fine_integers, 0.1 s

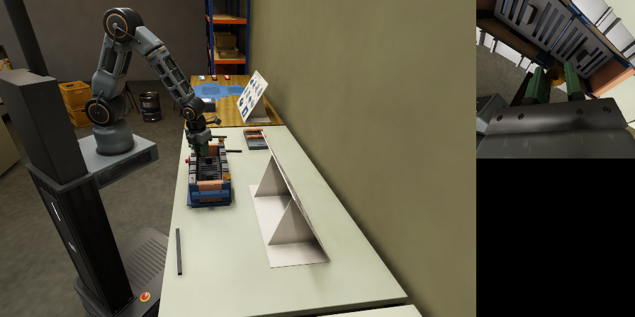R 251 -295 174, 15 1 -99, -2 -100 -2, 29. Base. Camera -420 -941 682, 71 49 -51, 57 -82 2
25129,-29464,17431,-31162,394,-2427,2874,0,0,0

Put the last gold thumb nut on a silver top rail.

25120,-29470,17445,-31163,394,-2430,0,2827,-160,-1201
